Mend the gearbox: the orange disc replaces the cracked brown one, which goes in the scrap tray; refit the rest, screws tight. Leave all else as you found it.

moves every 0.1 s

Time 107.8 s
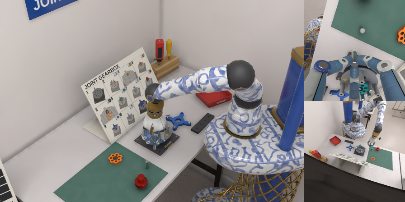C538 R499757509499600502426498567009t500488646i511506646m490506646e565654481

R504530460t500507497i491494495m509495495
R504530461500500501500t500508496i490494494m509494494
R503527471500500501500
R502523481
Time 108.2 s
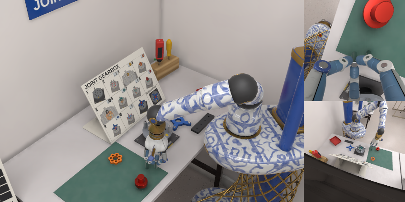C538 R501769495499600504426497567008t500488646i511505646m490506646e567661473

R501519492e497512492
R500514498e496509494
R500508500e497504498
Re499500500
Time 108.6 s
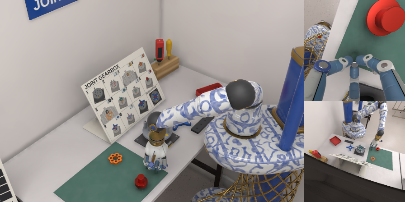C538 R501774494499600503426497567008t500488646i511505646m490506646e565665471

hold
hold
Rt500506497i493496496m507495496
Rt500502499i497499499m502498499
Rt500499500i501500500m499500500
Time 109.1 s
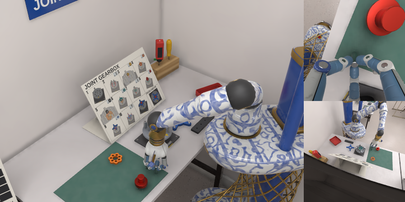C538 R501774494499600503426497567009t500488646i511506646m489506646e565665471

Rt500499500i501501500m499501500
Rt500498500i502501500m498501500
Rt500498500i502501500
Rt500494500i505503500m495503500
Rt500494500m495503500
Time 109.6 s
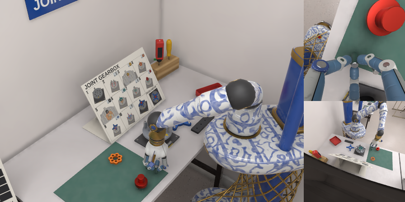C538 R501774494499600503426497567014t500485646i514507646m487507646e565665471

hold
Ri502502500
hold
hold
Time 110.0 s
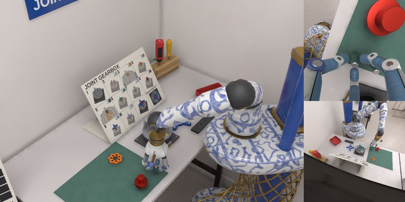C538 R501774494499600503426497567025t500480646i518510646m483510646e565665471

R500490500
R500480502500499500500t500502500i498499500m502499500
R499473511500494500500i498499499m502499499
R498470523500490499500t500505498i494496497m506497497
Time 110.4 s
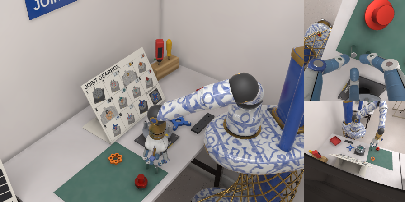C538 R501765496498600503422497563022t500481646i516509646m484509646e567661473

R496472535500489499500t500502500i497499500m502499500
R496477543499489499500t500502499i497499499m502499499
R496481548499489499500t500499501i502501502m498501502e487484525
R495483549500489499500t500501500i500500501m500500501e486488524
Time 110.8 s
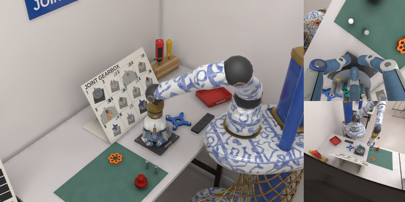C538 R499756515499600501413499550017t500483646i514508646m486508645e564652484

R495487550500489499500t500503499i496497499m504498499e484490525
R495490551500489499500t500499500i500499500m499500500e482491526
R495492551500489500500t500503499i496498498m504498498e481493526
R495493550500489500500t500498501i502501501m498501501e480495526
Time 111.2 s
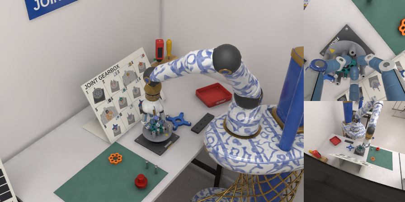C538 R497752536499600500406499535013t500485645i512507645m487507645e557648495

R496497548500489499500t500499501e479499526
R496502543500490499500m498501502e480502523
R497509527500492500500e483504515
R499513512500495500500
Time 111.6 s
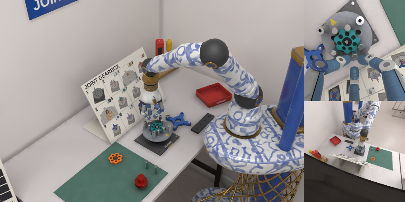C538 R496754551500600499402500522017t500483646i514508646m486508647e548648505

R500510503
R500504501501499500500
hold
hold
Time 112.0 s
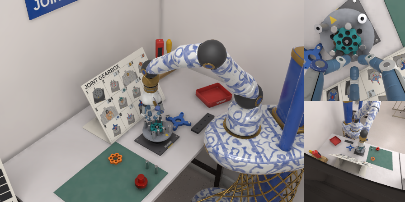C538 R496756551500600500402500521017t500483646i514508646m486508647e546649505

R500504499
R500508498500500501500
R500511499
R500511500
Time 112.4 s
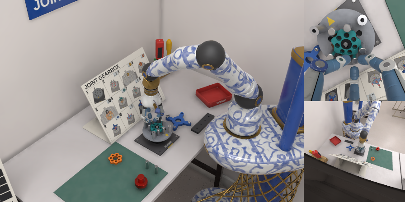C538 R495759551500600500402500521017t500483646i514508646m486508647e546650505

R500509500
R500507499
hold
hold
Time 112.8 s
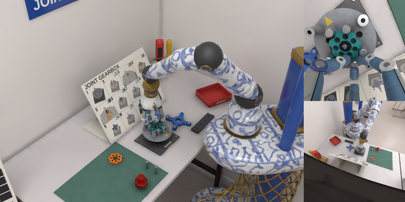C538 R495762550500600500402500521017t500483646i514508646m486508647e544651505

hold
Rt500505500i496498500m505497499
hold
Rm505497500
Rt500501500i499500500m501500500
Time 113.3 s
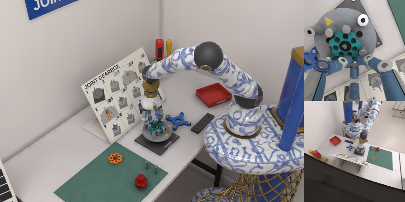C538 R495761550500600500402500521011t500487647i512507647m489507647e544651505

Rt500503498i495497497m504498497
Rt500506497i491495495m508495495
Rt500508496i489494494m510494494
hold
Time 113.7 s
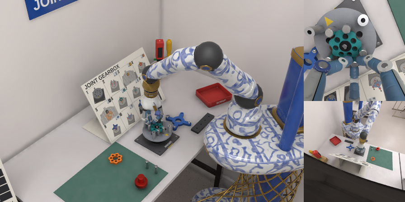C538 R495761550500600500402500521009t500488646i511506646m489506646e544651505

Ri491495495
hold
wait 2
R500496500
R500492500
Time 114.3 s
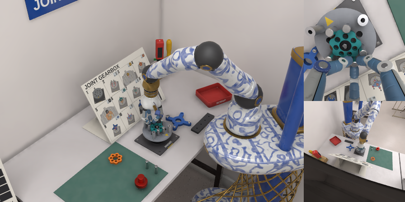C538 R495760550500600500402500521009t500488646i511506646m489506646e544651505

R500486500
R500483500
R500480500
R500479500
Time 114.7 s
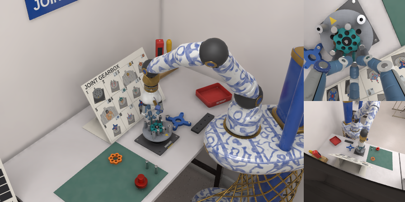C538 R495753551499600500402499521009t500488646i511506646m489506646e548648506

R500481500e509495498
R500484500
R499490500
hold
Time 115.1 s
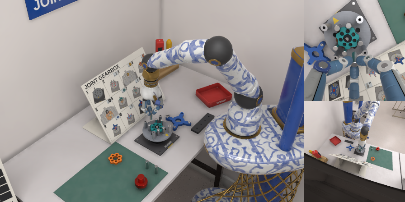C538 R495748550499600500402499521009t500488646i511506646m489506646e551646505

hold
hold
R498498490
R495496478
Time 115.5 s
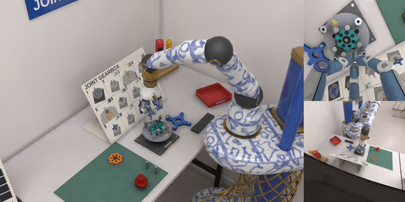C538 R495747548500600500402500521009t500488646i511506646m489506646e552646505

R491496464
R489498456
R488503451e505509477
R488509450499500499500e501513476
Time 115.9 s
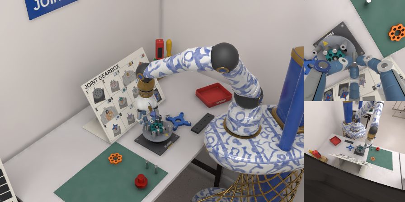C538 R490747530500600501402500521008t500488646i511506646m489506646e555648497

R488516452e497516478
R488523455
R489526456
R489527456i491494495
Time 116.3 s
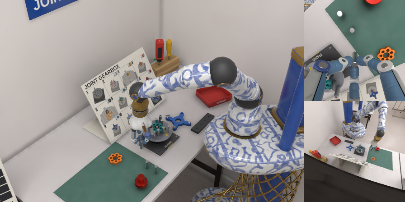C538 R486756513501600500402501521008t500488646i511506646m489506646e553655488

R489527458
R490528460499500500500e493524481
R492526469
R495524479
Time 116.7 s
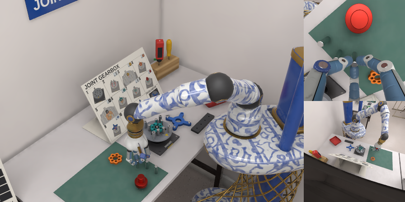C538 R481768495501600500402501521008t500488646i511506646m490506646e550665480

R497519491
R499515497
R500508500
hold
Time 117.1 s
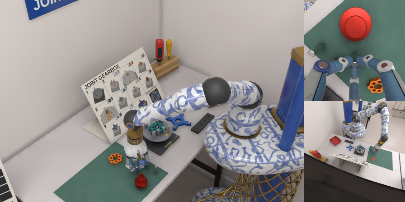C538 R481773494501600499402501521008t500488646i511506646m490506646e548668479

hold
Rt500504499i496497498m505498498
Rt500501500i499500500m501500500
Rt500499500i501500500m499500500
Rt500498500i501501500m498501500
Rt500497499i502501499
Rt500497500i502501500m498501500
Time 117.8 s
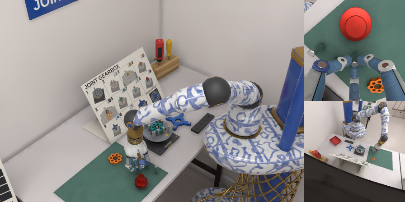C538 R481773494501600499402501521013t500486647i512507646m488507646e548668479

Rt500494500i505503500m495503500
R500500500
hold
hold
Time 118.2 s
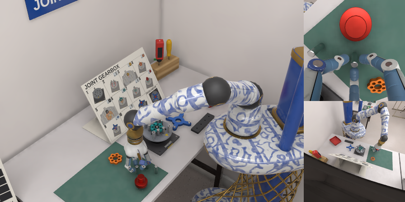C538 R481773494501600499402501521022t500480647i516509646m484509646e548668479

hold
hold
R500490500
R500480501
R501472503500498500500
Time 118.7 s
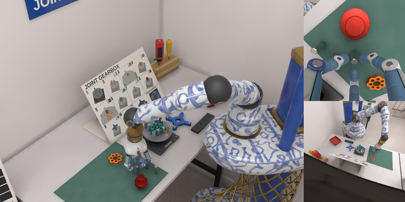C538 R481769494501600499402501521024t500480647i517510646m483510646e549666480

R504471508500497500500t500497500i503502500m497502500e510485506
R509473523500496500500t500491500i508505500m492505500e510481510
R515478537500495500500t500486500i512507500m488507500
R518483546501495500500t500484500i515508500m485509500
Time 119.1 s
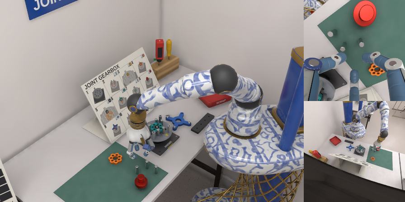C538 R484759502500600499401500515039t500472647i523513646m477513646e554658484

R520487549501495499500i511506500
R520489549501495499500m493504500
R520490550500495499500e503483522
R520491550500495500500
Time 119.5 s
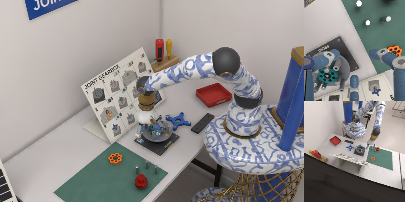C538 R493754523500600499400500508062t500461647i534519646m466520646e556649494

R520492549501495500500
R519495547501495500500
R517499543501495499500
R511507529501496499500
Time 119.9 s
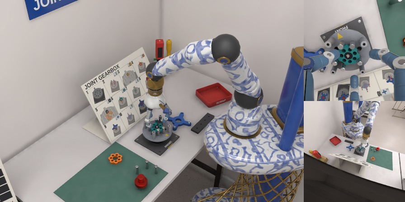C538 R501752542500600499400500501063t500461647i534519646m466520646e556643505

R505513513
R502511503501499500500
hold
hold
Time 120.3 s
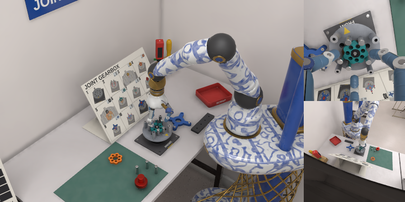C538 R502756546500600500400500498063t500461647i534519646m466520646e554644506

R500500500
R500501500
R500507500e495505496
R499513499
